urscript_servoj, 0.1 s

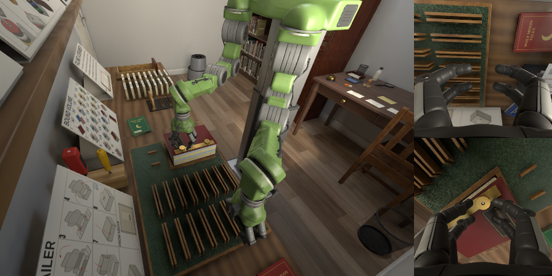R joints -39 12 69 23 48 -131 122, 478 128 115, 0 0 -100, 82 -57 0, 33, tips 18 -25 146, 18 25 147, -18 24 146, -18 -24 146. L joints 44 8 75 26 126 139 -7, 437 546 141, 0 1 -100, -1 100 1, 36, tips 18 27 131, 18 -26 131, -18 -26 130, -18 26 131. Torso joints 715. Base. Camera 655 717 695, -33 -67 -66, -91 40 5
servoj([-0.6865, 0.2066, 1.2113, 0.4047, 0.8366, -2.2929, 2.1286]) # right
rq_move(187) # right
set_thumb([0.018, -0.025, 0.146]) # right
set_index([0.018, 0.025, 0.147]) # right
set_middle([-0.018, 0.024, 0.146]) # right
set_ring([-0.018, -0.024, 0.146]) # right
servoj([0.7673, 0.1315, 1.3132, 0.4599, 2.1947, 2.4326, -0.1290]) # left
rq_move(181) # left
set_thumb([0.018, 0.027, 0.131]) # left
set_index([0.018, -0.026, 0.131]) # left
set_middle([-0.018, -0.026, 0.130]) # left
set_ring([-0.018, 0.026, 0.131]) # left
set_torso([0.715])
set_base([0.000, 0.000, 0.0000])

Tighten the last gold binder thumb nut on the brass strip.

servoj([-0.6726, 0.2419, 1.1304, 0.4722, 0.8644, -2.3347, 1.6457]) # right
rq_move(186) # right
set_index([0.018, 0.024, 0.146]) # right
rq_move(182) # left
set_thumb([0.018, 0.026, 0.131]) # left
set_index([0.018, -0.027, 0.131]) # left
set_base([0.000, 0.000, -0.0001])
